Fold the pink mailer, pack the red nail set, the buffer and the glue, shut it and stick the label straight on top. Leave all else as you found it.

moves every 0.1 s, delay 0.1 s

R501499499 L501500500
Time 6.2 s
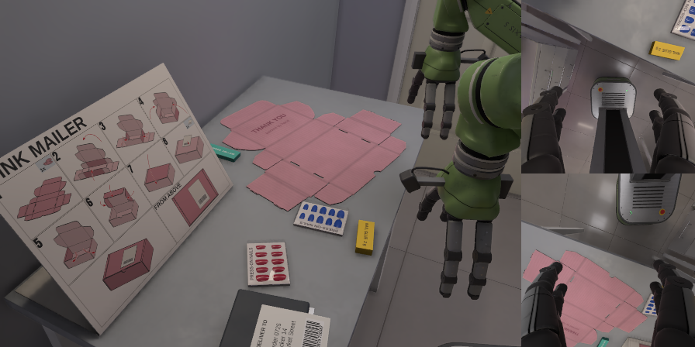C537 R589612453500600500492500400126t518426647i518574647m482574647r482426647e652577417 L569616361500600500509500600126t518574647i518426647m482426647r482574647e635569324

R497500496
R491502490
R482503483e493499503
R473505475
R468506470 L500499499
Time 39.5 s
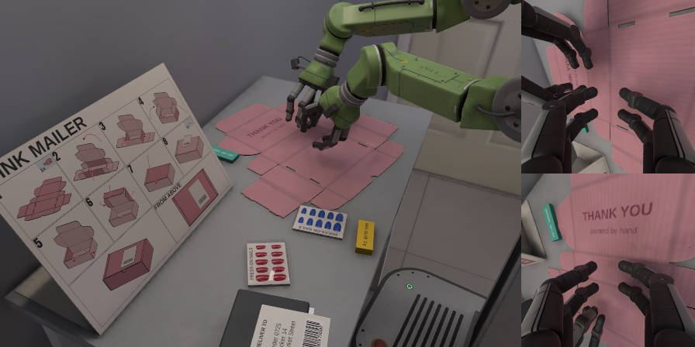C537 R526638487464588469558547567030t518477647i518523647m482523646r482477647e619558487 L539636471464585538558553438030t519523646i518477647m482477647r482523647e599568380

R499506460498500497500 L545507491496507496500
R501508469498500498500e498500496 L545507491496507496500e493500478
R501511482499500498500 L545506491496507496500
R501513494 L543506491496506496500
R501513501 L535505493497505497500
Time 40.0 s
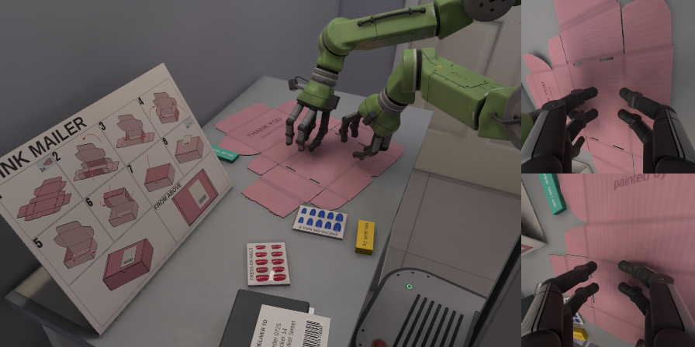C537 R525643470470589467561545566030t518477647i518523647m482523646r482477647e616559484 L563640466473590535552544427030t519523646i518477647m482477647r482523647e594566370

R503512504 L525504496498504497500
R505508508 L514502498
R507507511i500505501m500504502
R508506514
R509505516i500510503m500509503
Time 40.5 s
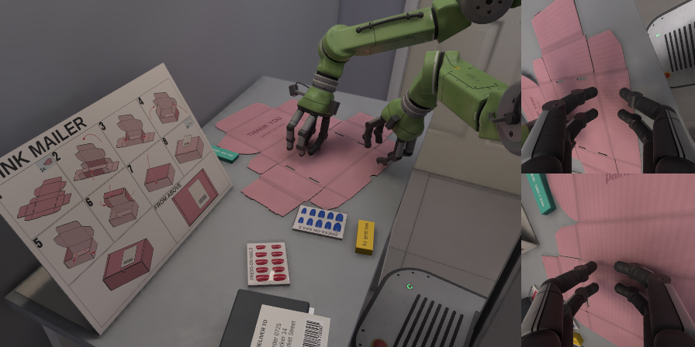C537 R527646473469589467560545566023t518477647i518516644m482516644r482477647e616560485 L572641464478591534550541424030t519523646i518477647m482477647r482523647e591565368

R510505516i500512504m500511504
R510505515i500513504m500513504
R511505515i500514504m500514504
R511506516i500515504m500515504
R511506515i500515504m500515504
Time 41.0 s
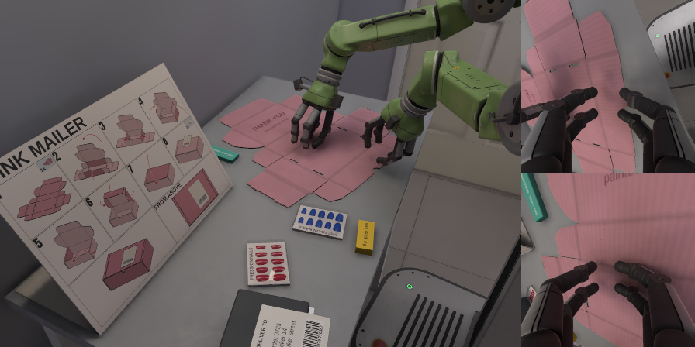C537 R530646481469589467560545565024t518477647i518518645m482517645r482477647e619560487 L572641464478591534550541424030t519523646i518477647m482477647r482523647e591565368

R511506514i500516504m500516504
R510507512i500517503m500517503
R508508509i500517503m500517503
R506508505i500518503m500518503
R505508503m500518503
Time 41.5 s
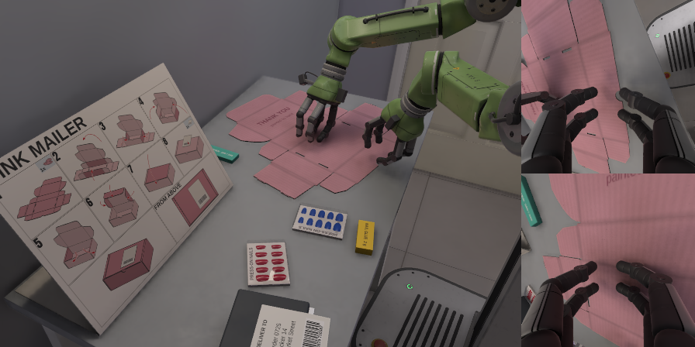C537 R533645487469589467560546565027t518477647i518520646m482520646r482477647e621560488 L572641464478591534550541424030t519523646i518477647m482477647r482523647e591565368

Ri500518503m500519503
Ri500518503
Ri500518503m500519503
Ri500519503
Rm500519504 L500500502
Rm500519504 L499500504
Ri500519503m500520504
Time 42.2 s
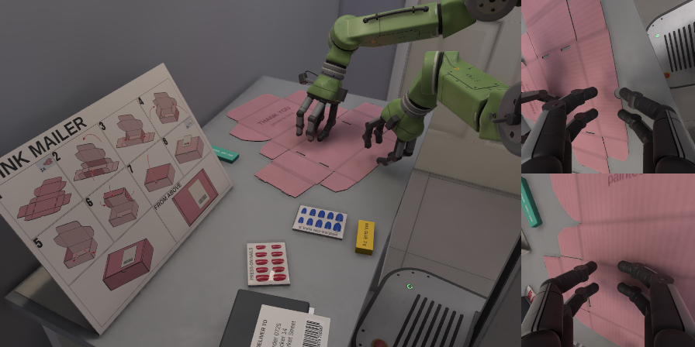C537 R533645487469589467560546565029t518477647i518522646m482521646r482477647e621560488 L572641464478591534550541424030t519523646i518477647m482477647r482523647e591566368

L500500502
Ri500519503
hold
Ri500519503m500521503 L500502501
L500506499
L500510498
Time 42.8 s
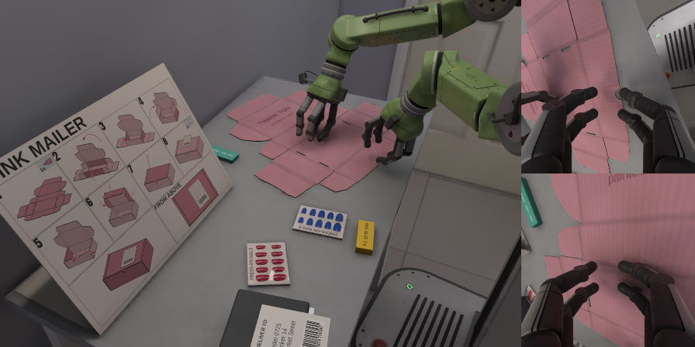C537 R533645487469589467560546565029t518477647i518522646m482522646r482477647e621560488 L572642464478591534550541424030t519523646i518477647m482477647r482523647e591566368

Ri500520504e501502500 L500513497e500507498
L500511499
Rm500521504 L497506502
L494504505r500501500
L494504506t500502501
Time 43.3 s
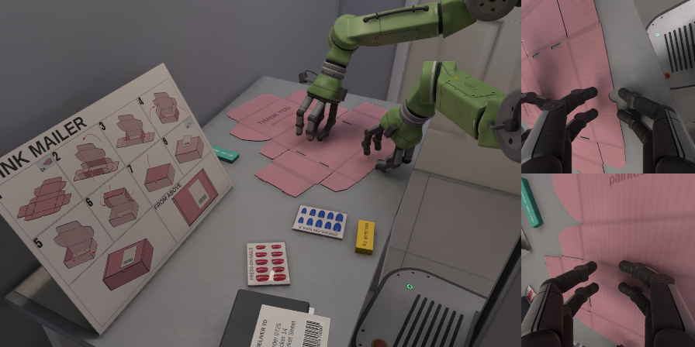C537 R533645487468589467560546565031t518477647i518524647m482524647r482477647e621559488 L571646463478591534550541424028t519521646i518477647m482477647r482522646e592568369

Ri500518503 L494504505500500501500
Rm500519503 L496503504503501502500t500503502
Ri500517503 L497502502506501505500r500498501
Ri500516502 L497500501511500508500r500497501
Rm500518503 L497498500514500510500r500496501
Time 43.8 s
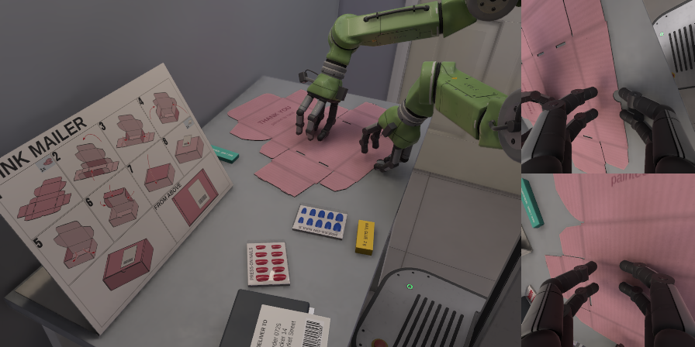C537 R533644487468589467560546566032t518477647i518525647m482524647r482477647e621559488 L571645464474588539549547426030t519523647i518477647m482477647r482527646e590567365

L497496499515501511500r500494501
Ri500515502 L497493501515502510500t500500499r500492500
Ri500514502 L496491504511501507500t500499499r500489499
Rm500517502 L495488507506501504500r500486498
Ri500513502 L493484510r500482497
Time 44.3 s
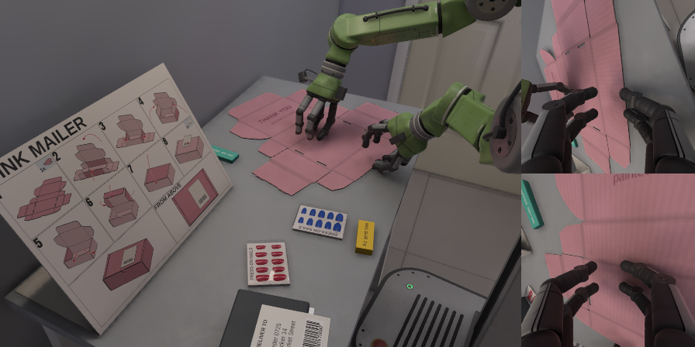C537 R532644488468589468560545566033t518477647i518526647m482524647r482477647e621559488 L570641464463574556541568439031t519524647i518477647m482477647r482535649e584566358

Ri500512502 L493484510502499502500r500477496
Ri500511502m500515502 L497488505502495502500r500474495
Ri500510503 L502494498501492501500r500471493
Ri500510503 L506501488500490501500r500489497
Ri500510503m500515503 L505505482501490501500r500506501
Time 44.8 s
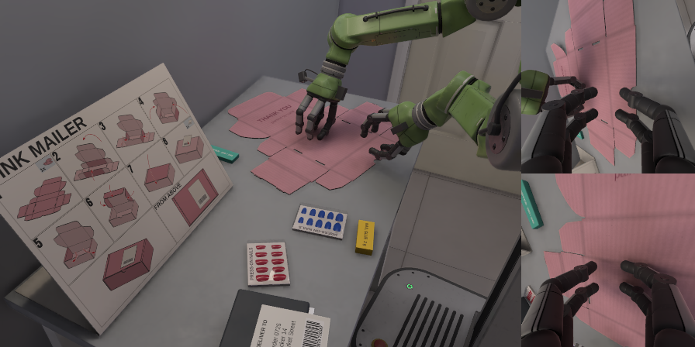C537 R533644488468589468560545566032t518477647i518525647m482525646r482477647e621559488 L569636464457573554546569444030t519523647i518477647m482477647r482512644e578565360

Ri500510503m500514503 L498509481501494501500r500511503
Ri500509503 L492512482500498500500r500509502
L491514486
Ri500509503m500514503 L491513492
Ri500508503 L491510501
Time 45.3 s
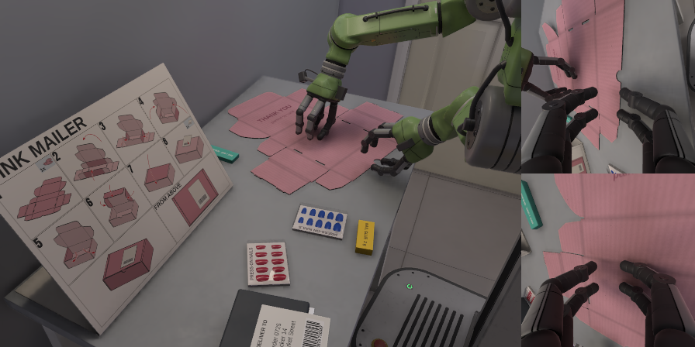C537 R533644488468589468560545566032t518477647i518525647m482524646r482477647e621559488 L567642455453572551549570448030t519523647i518477647m482477647r482522647e576564356

Rm500513503 L491505506
L490497510
Ri500508503 L489490511
Ri500507503 L490485509
L493486506
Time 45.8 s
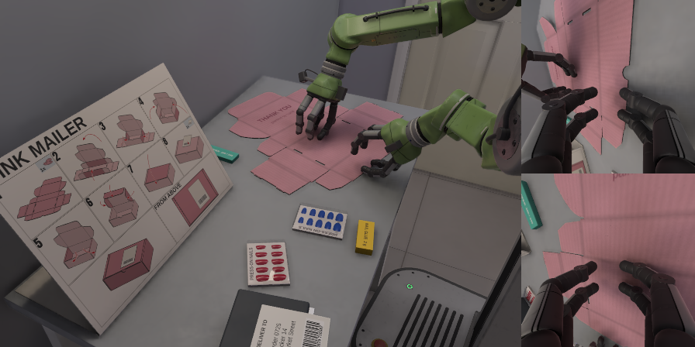C537 R533645488468589468560545566031t518477647i518524647m482523647r482477647e621559488 L561641459453572551549569447030t519523647i518477647m482477647r482523647e587565356

L497493502
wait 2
Ri500507502
hold
Rm500513503
hold
Ri500506502
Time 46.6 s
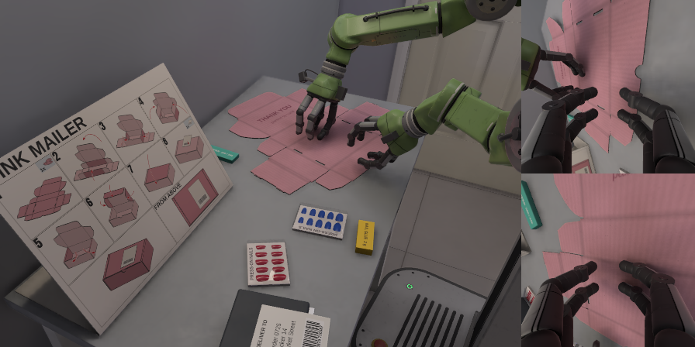C537 R533645488469589468560545566031t518477647i518524647m482523647r482477647e621559488 L560638460453572551549570448030t519523647i518477647m482477647r482523647e588565356

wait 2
L505502501496503497500
Re500502500 L511504504492506494500e506505505
Ri500506502e500501500 L515505506490508492500e507510509
L518506507488509491500
L518506508488509490500
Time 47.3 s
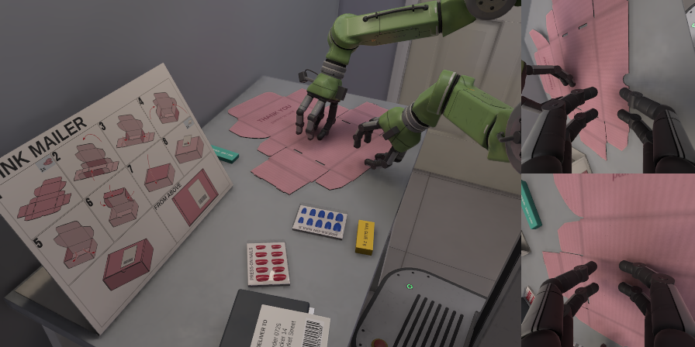C537 R533645488469589468560545566031t518477647i518524647m482523647r482477647e621559488 L567640461466583544549556433030t519523647i518477647m482477647r482523647e590567360

Ri500505502 L515508507489509491500
L508510506492506493500
L502512505495502496500
L497510504
L495507504499500499500
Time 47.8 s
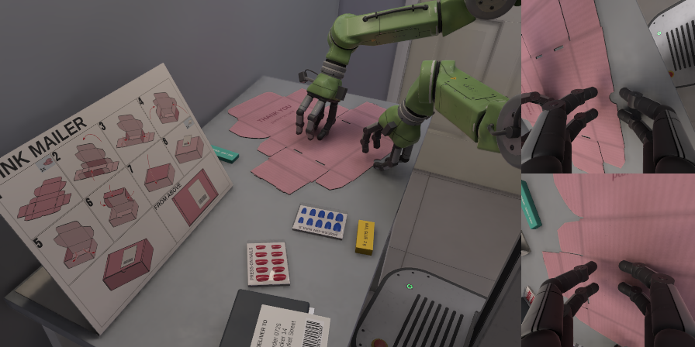C537 R533645488469589468560545566030t518477647i518523647m482523647r482477647e620559488 L571645464478591535548542423029t519522646i518477647m482477647r482523647e592570368

L494505505
L493504505
L493504504t500503501
L494504503501500501500
L495502502506500504500r500497501
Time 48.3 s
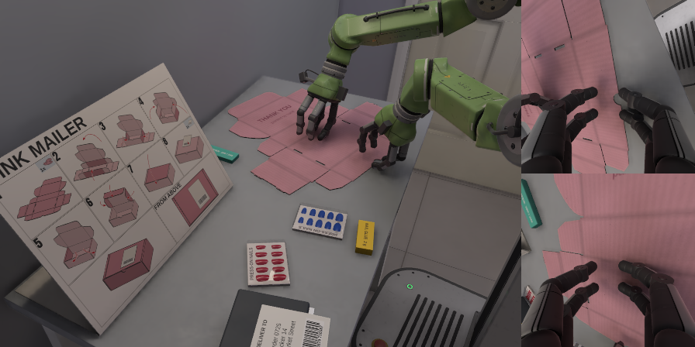C537 R533645488468589468560545566030t518477647i518523647m482523647r482477647e620559488 L570645466479592534548540422030t519523646i518477647m482477647r482526646e594571370

L495500501511500508500r500496501
Rm500514504 L495498500515501510500r500494501
L496496500516501511500r500492501
L496494501515501510500t500499500r500490500
Rm500515503 L496492504513502508500r500488499
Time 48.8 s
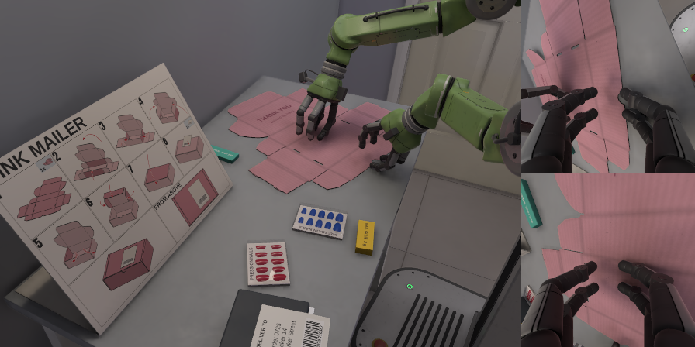C537 R533645488469589468560545566030t518477647i518523647m482522647r482477647e620559488 L569643465466578553541563434031t519524647i518477647m482477647r482532648e588569360

L494489508509501505500r500485498
Rm500516503 L492485510r500481497
L491485511r500479496
L492486511r500477495
Ri500507501 L494491509r500475494
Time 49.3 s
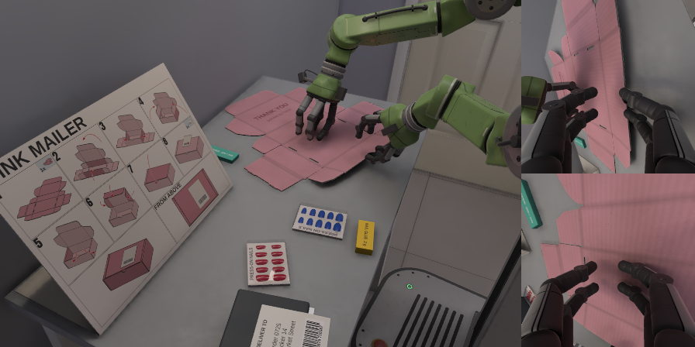C537 R533645488469589468560545566029t518477647i518522647m482522647r482477647e620559488 L566637468464573558539568438030t519523647i518477647m482477647r482532649e590568358

Rm500517503 Lr500475493
R506510498499500499500 Lr500476493
hold
hold
hold
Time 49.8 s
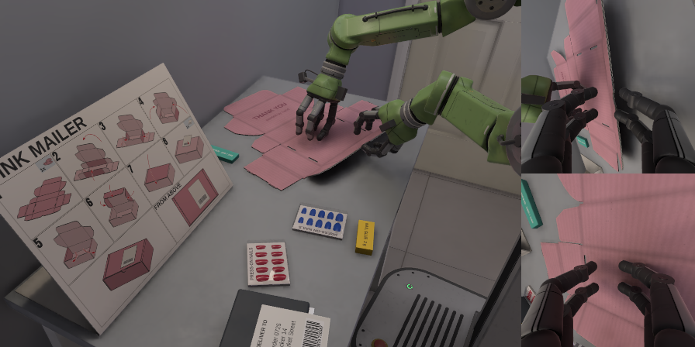C537 R533645488468589467560545566030t518477647i518523647m482522647r482477647e620559488 L565636468463573558539569439030t519523647i518477647m482477647r482515644e591568359

Lr500492498
Rm500517503 Lr500495499
Lr500497499
L499498503r500499500
L495497504501502500500r500500501
Rm500518503 L492496505r500501501
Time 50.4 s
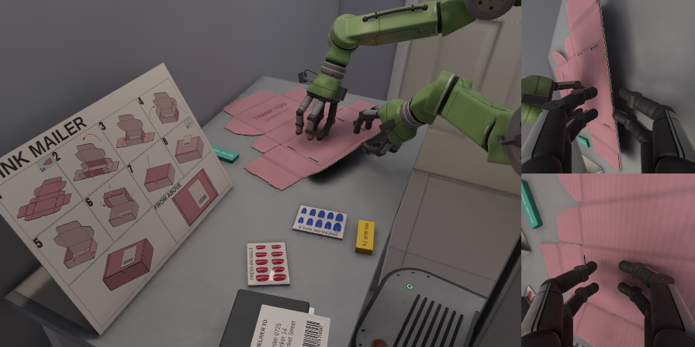C537 R533645488468589467560545566030t518477647i518523646m482522647r482477647e620559488 L564635469464572559538569439030t519523647i518477647m482477647r482515644e592568359

L490494505r500502501e511503504
L493495504500499501500r500503502
Rm500518502 L500501497500494501500r500502502
R505507498 L505506489500489500500r500502501
R503500499499501499500i500506502 L503508484501489501500
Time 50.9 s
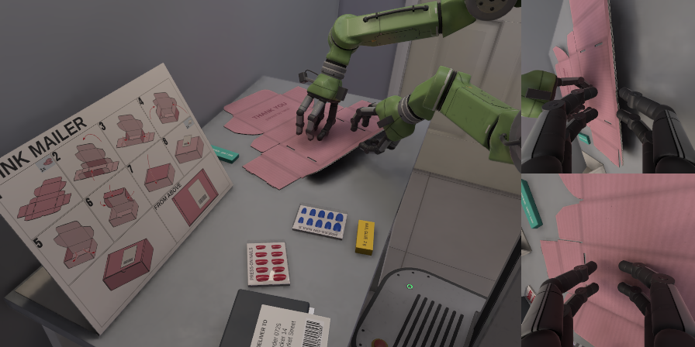C537 R533645488468589467560545565030t518477647i518523646m482523646r482477647e621559488 L563635467460573555543569441030t519523647i518477647m482477647r482522647e589568359

R500494501m500518503 L500509483501492501500
R494497504500502500500 L496511482r500501500
R491504506500504500500i500498500m500509502 L492511483r500502500
R494511504i500495499m500505501 L492513488
R499515502m500504501 L493514495
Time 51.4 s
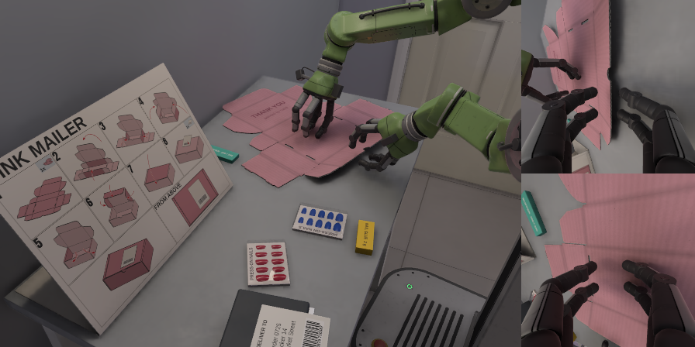C537 R530644489468589468564545562033t518477647i518526648m482529647r482477647e618559489 L561641459455572553547570445030t519523647i518477647m482477647r482523646e590567354

R501514500i500497499m500505502 L492510503
Ri500499500m500507503 L490505508
Ri500501500m500508504 L488496511
R499509499 L488490510
Ri500503501 L491486509
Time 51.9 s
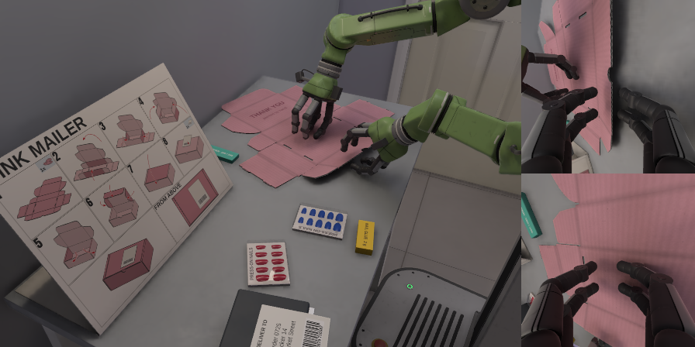C537 R531645490469590468564544563027t518477647i518520646m482522645r482477647e617559489 L556641462455572553546570445030t519523647i518477647m482477647r482523647e597569358

Ri500504501m500511505 L493487506
Ri500505501 L495492504
L497497502r500498500
Ri500505502m500512505 Lr500497500e499511496
Ri500506502m500513505 Le499512497
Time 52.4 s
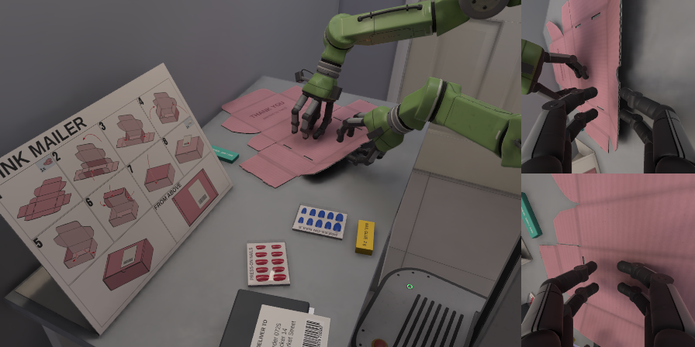C537 R530645490469590468564545563028t518477647i518521646m482522646r482477647e617559489 L554638463455572553547570445031t519524647i518477647m482477647r482525647e598569359

Lr500496499e499510498
Ri500506502 Lr500496499
Ri500506502
R499508498i500507502m500514504 Lr500495499
R499501499 Lt499498499
R499496500
R496499504 Lr500495499
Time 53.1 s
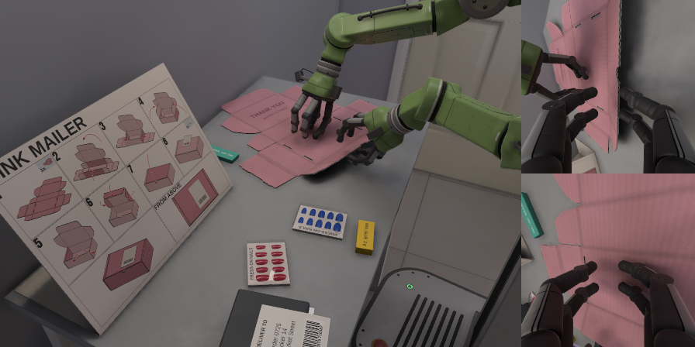C537 R530644490468589468564545562032t518477647i518525648m482525648r482477647e618558489 L554638463455572553547569445030t518523647i518477647m482477647r482524647e598569359

R494504507500501501500i500499500
R497510506i500496499m500508501
R500513503m500507501 L499500502t501500500
R501512501i500498499 L496500504501500501500r500496499
L492498508
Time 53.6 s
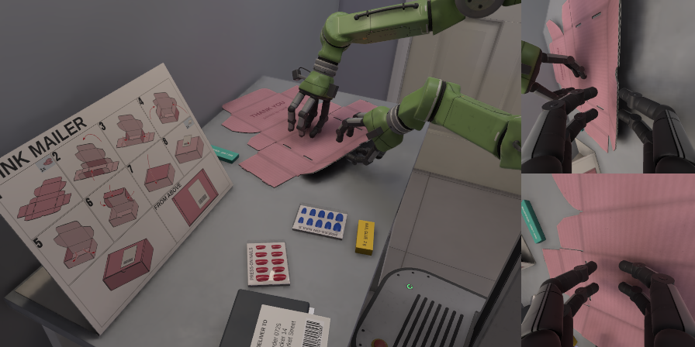C537 R528645492468589469564545562029t518477647i518522646m482522646r482477647e615559490 L554638464455572553546570445030t518522646i518477647m482477647r482523647e599569359

Re501503500 L487493512502500501500e506508508
L484488515
Rm500513504 L483487517501500501500
Ri500503501m500514504 L481490519r500495499
L481495519
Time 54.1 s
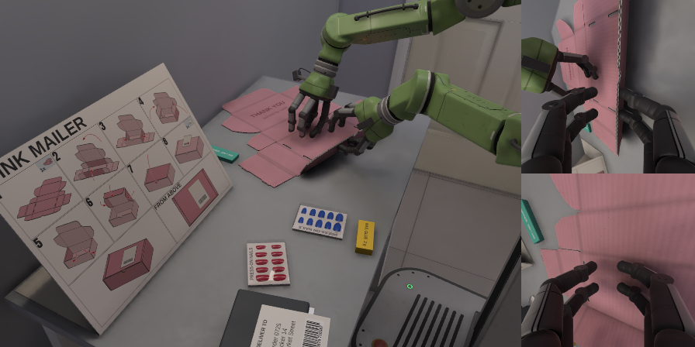C537 R528645492468589469564545562028t518477647i518521646m482521646r482477647e615559490 L548633470454570555545572447030t519523646i518477647m482477647r482524647e601573366

Ri500504502m500515504 L480499519
L480505519r500494499
Rm500516504 L482508517r500493499
Ri500505502 L488507512r500492499
Rm500516504 L494504506
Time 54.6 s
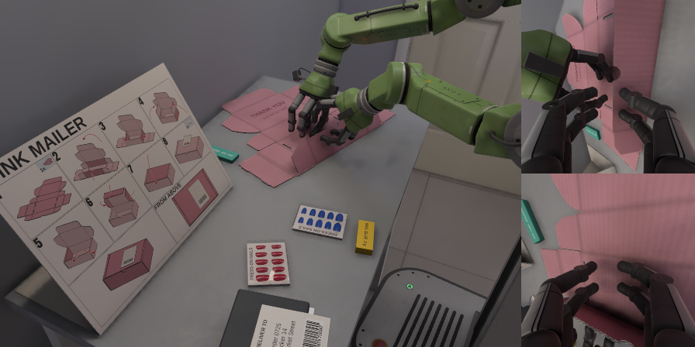C537 R528645492468589469564545562028t518477647i518521646m482521646r482477647e615559490 L539634479453569555545572447030t519523646i518477647m482477647r482523646e600577377

Ri500506502m500517504 L501498499498501499500
L506493494497501497500
Ri500506502m500517504 L508490492495501495500r500495499
Ri500507502m500518504 L508491492494500495500
L505495495r500498499
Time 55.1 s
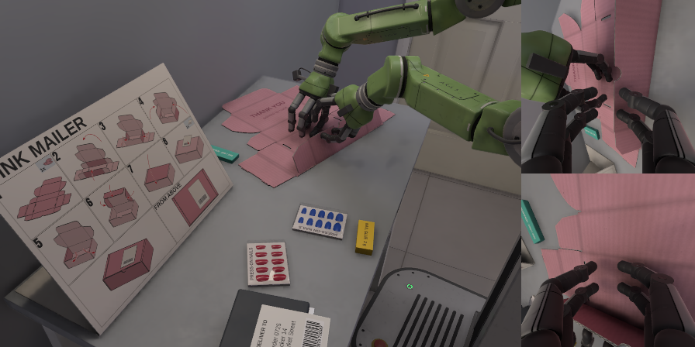C537 R528645492468589469564545562028t518477647i518521646m482522646r482477647e615559490 L542631476457575551548566443030t519523646i518477647m482477647r482520646e600575375

hold
Ri500507503m500518504 Lr500499499
Lr500500499
Ri500508503m500519504 Lr500501500
R500510500
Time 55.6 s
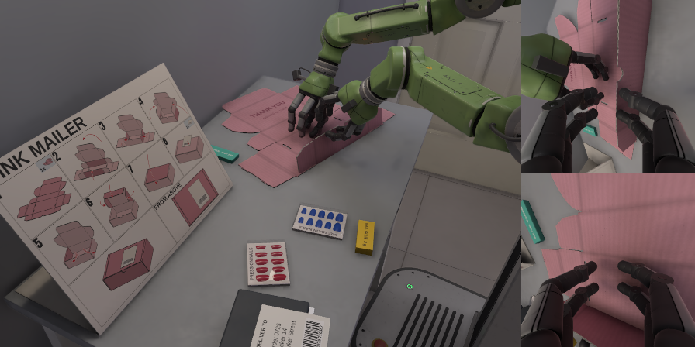C537 R528645492468589469564545562029t518477647i518522646m482522646r482477647e615559490 L543630475458576549549565442030t519523646i518477647m482477647r482520646e600575375

L497502502r500501501
L497503502
Ri500508502 Lr500501501
Rm500519503 Lr500502501
hold
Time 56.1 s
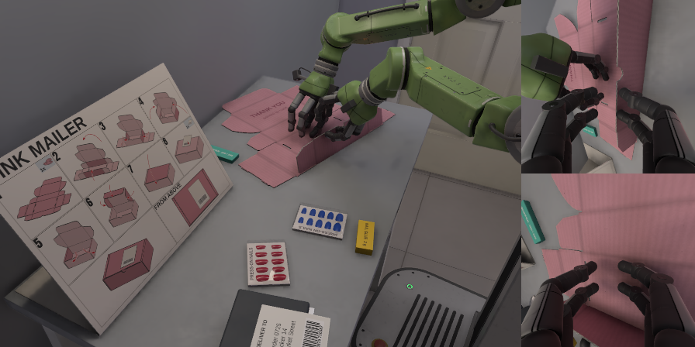C537 R528645492468589469564545562029t518477647i518522646m482522646r482477647e615559490 L543631475458576549549565442030t519523646i518477647m482477647r482520646e600575375

Ri500509502 Lr500503501
R502510499m500520504 L498499500499501498500r500504501
R505510497 L498494499497501497500
R510510495 L502490497495501496500r500503501
R517511492i500508502 L508490495495501496500
R520509490 L512493494497501498500r500499500
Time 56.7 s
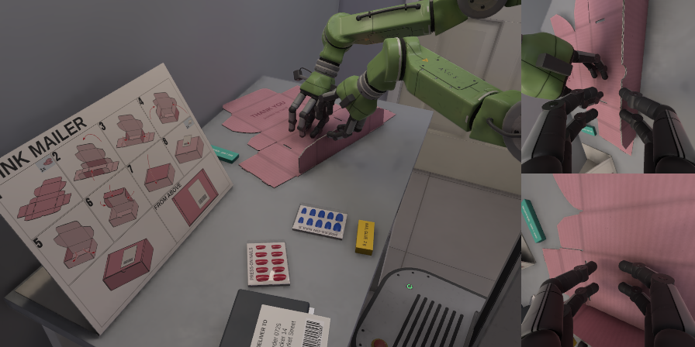C537 R530645491467589469564546562030t518477647i518523647m482523647r482477647e619559489 L544628474463581545552558437030t519523646i518477647m482477647r482527648e600573376

R520505490 L513496494r500497500
R515496496499500500500 L510498495r500497499
R507486507499501501500
R504483522498501502500i500499500m500513501 L500501501
R506488536498501504500i500494499m500497499 L499501503
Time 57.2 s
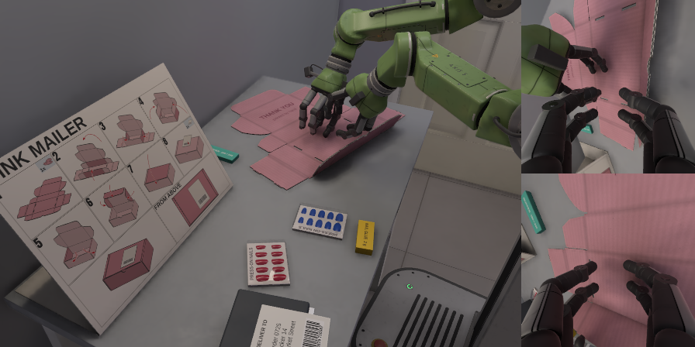C537 R535640493465588468564547561037t518477647i518530648m482540650r482477647e625557488 L548627472464582545551558437030t519523646i518477647m482477647r482523647e600572373

R510495544498500505500i500493498m500486497 L499503507499500499500
R512498546497500505500m500484497 L497506512498500498500
R512498547497500504500 L495508517498500498500
R512498547498500504500m500494499 L494509520497500498500
R512498546498500505500 L494511521497500497500
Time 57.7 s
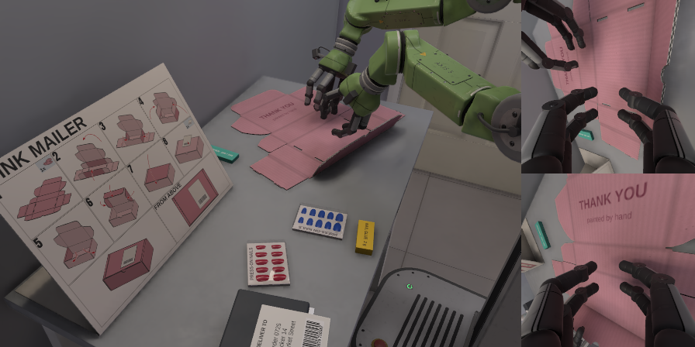C537 R541638518458583464560556558030t518477647i518524647m482524647r482477647e625558496 L545630479466584542553554435030t519523646i518477647m482477647r482523647e596575382

R512498546498500505500 L494512520497500497500
R512498546498500505500 L497515516
R512499545498500505500 L502519511
R505502542499500504500 L504520506
R495507538500500502500 L504519503500500500500
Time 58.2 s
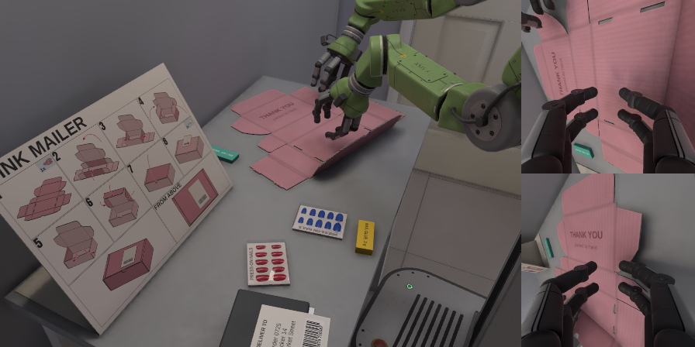C537 R547638542450577460554564555030t518477647i518523647m482523647r482477647e621558511 L544639487468586539555550433030t519523646i518477647m482477647r482523647e592578391

R489510531500500501500 L503517501
R486511521 L501515500
R489508511 L500511500
R496503503 L501510498t500502501
R500500500 L501509497t500505502
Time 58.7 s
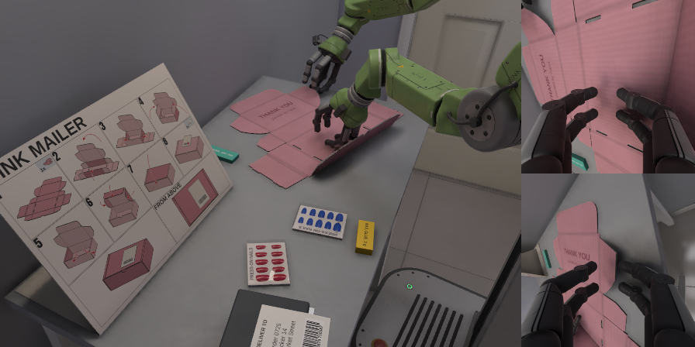C537 R542642553449576460553564555030t518477647i518523647m482523647r482477647e613557523 L545645488468586539555550433025t519517644i518477647m482477647r482519645e592579392

Lt500507503r500506502
Lt500510504r500508503
Lt499511504r500509503
Lt499512504r500510504
R498502501500499500500 Lt500513504r500510504
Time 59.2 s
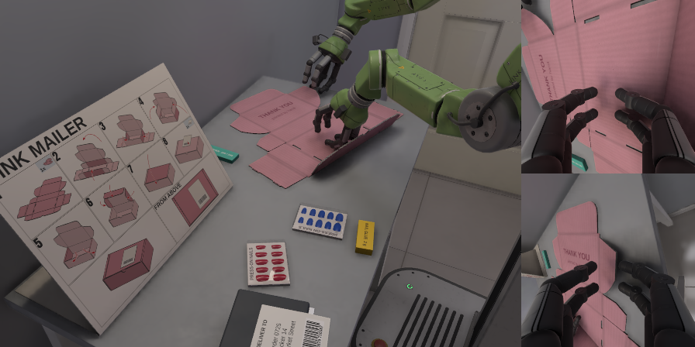C537 R542642553449576460553564555030t518477647i518523647m482523647r482477647e613557523 L545645488468586539555550433025t518518645i518477647m482477647r482519645e592579392

R495506504 Lt500514504r500511504
R492506502500499500500 Lt500515504r500511503
R490504496 Lt500515504r500512503
R488502490 Lt500516504r500512503
R488500486 L501510496r500512503
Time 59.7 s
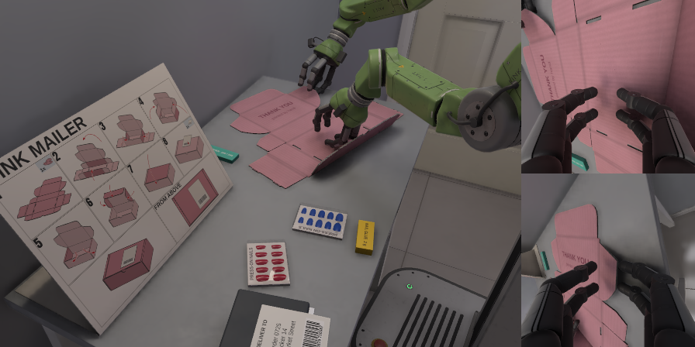C537 R537644552450576459552564556030t518477647i518524647m482522646r482477647e609557526 L545645489468586539555551433027t518520646i518477647m482477647r482520646e592579392

R489500485 Lt500516504r500513503
R489500485m500502500 Lt500517504
R491500485i500499500 Lr500513503
R494500483 Lt500518504r500514503
R498500482 Lt500518503
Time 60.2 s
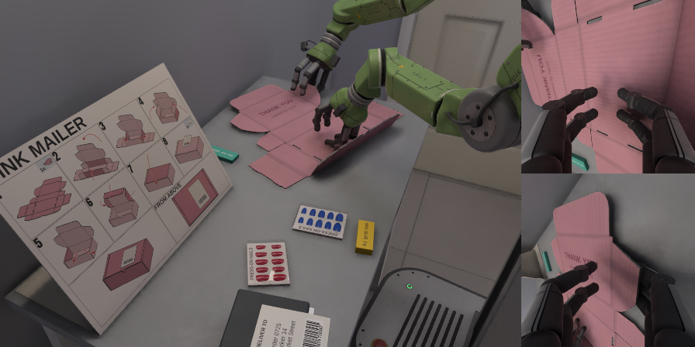C537 R532644544450577460552564557030t518477647i518524647m482523646r482477647e609558520 L545645489468586540555551433028t518521646i518477647m482477647r482521647e592579393

R500500481 Lt500519503
R502500481499499501500 Lr500514502
R504500481499499503500
R507498484499499508500m500498500
R510495488498498514500
